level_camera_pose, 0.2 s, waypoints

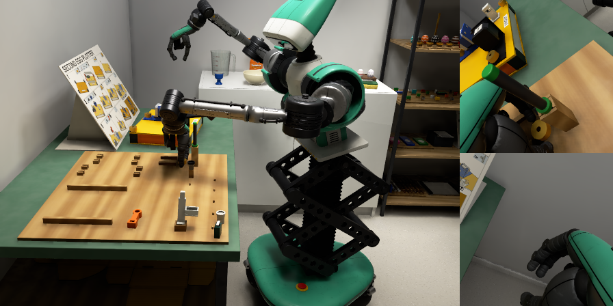R -198 325 1821, 0 100 0, -98 0 18, 26, tips 15 26 124, 24 68 125, 7 67 125, -10 40 66, -22 39 59. L -123 505 1168, 0 100 0, 1 0 -100, 34, tips 15 -23 124, 24 -71 125, 6 -71 125, -10 -40 66, -22 -39 60. Base. Camera 1378, 1 38 92, 100 -3 0
R451581705500600500402500518026t500500500i500500500m500500500r500500500l500500500 L469626542500600500501500400034t500500500i500500500m500500500r500500500l500500500 B500500500

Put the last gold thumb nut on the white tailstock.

Rr500500499l501500499 L469626542500600500501500400024t500495500i500504500m500505500l501499500 B500500501
